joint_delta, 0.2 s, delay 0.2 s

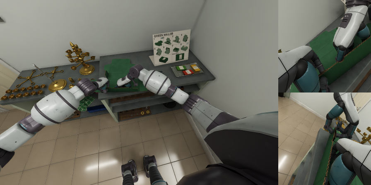R joints 49 26 -47 92 62 -65 -36, 657 -3 2, 4 1 -100, 26 97 2, 26, tips 24 25 133, 25 89 135, 8 54 93. L joints 53 47 -60 110 27 -55 42, 667 134 48, 11 -4 -99, -93 35 -12, 1, tips 25 -41 131, 28 -71 131, 9 -54 88. Torso joints 529. Base. Camera 142 -18 693, 54 -13 -83, -24 -97 0

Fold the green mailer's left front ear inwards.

R499495493486493505492511t499497501i498516505m500500500 L505499501496506501496499t500495500i500504501m500500494 T499 B500500500
